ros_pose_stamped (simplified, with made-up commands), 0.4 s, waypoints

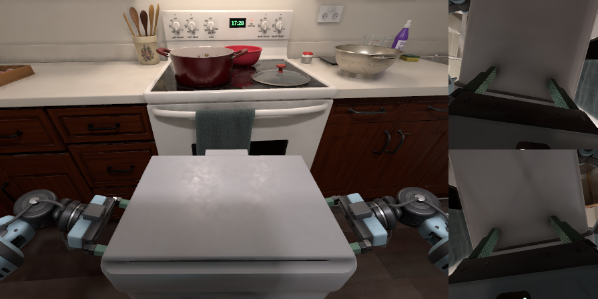R 524 -233 742, 0 93 -37, -100 0 0, 108. L 521 216 741, 0 -93 -37, 100 0 0, 108. Base. Head 0 35. Camera 245 -2 1177, 81 0 -58, 0 -100 0
right_pose: {position: {x: 0.5241, y: -0.2329, z: 0.7416}, orientation: {x: -0.588, y: 0.583, z: 0.396, w: 0.397}}
right_gripper: {position: 0.1081}
left_pose: {position: {x: 0.5207, y: 0.2162, z: 0.7406}, orientation: {x: 0.584, y: 0.586, z: -0.396, w: 0.398}}
left_gripper: {position: 0.1076}
base: {forward: 0.0000, left: 0.0000, turn_left: 0.000}
head: {pan: 0.000, tilt: 0.618}

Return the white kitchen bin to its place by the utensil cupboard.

right_pose: {position: {x: 0.5219, y: -0.2158, z: 0.7413}, orientation: {x: -0.587, y: 0.580, z: 0.400, w: 0.399}}
left_pose: {position: {x: 0.5189, y: 0.2049, z: 0.7402}, orientation: {x: 0.582, y: 0.582, z: -0.401, w: 0.401}}
base: {forward: 0.0000, left: 0.0162, turn_left: -0.001}
head: {pan: 0.000, tilt: 0.620}
